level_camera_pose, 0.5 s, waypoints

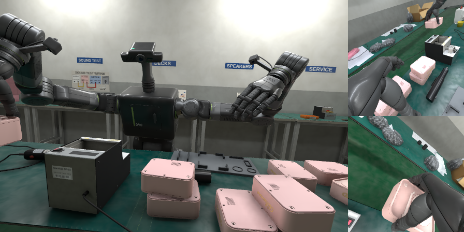R -360 95 305, 1 100 0, -17 0 -99, 96, tips 15 -11 123, 21 111 122, 4 101 126, -12 101 122, -29 101 104. L 197 70 474, -43 89 12, 59 17 79, 96, tips 15 20 118, 21 -114 119, 4 -114 121, -13 -115 117, -28 -111 97. Base. Camera 303, 1 17 98, 100 -5 0
R410524326501600500483500401096t500500500i500500500m500500500r500500500l500500500 L549517368457589512559517579096t500500500i500500500m500500500r500500500l500500500 B500500500

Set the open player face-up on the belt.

R409530321501600500483500401086t499534503i500483505m500490500r501493500l500499500 L549517369456589513559517579096m500501500r500501500 B501500500
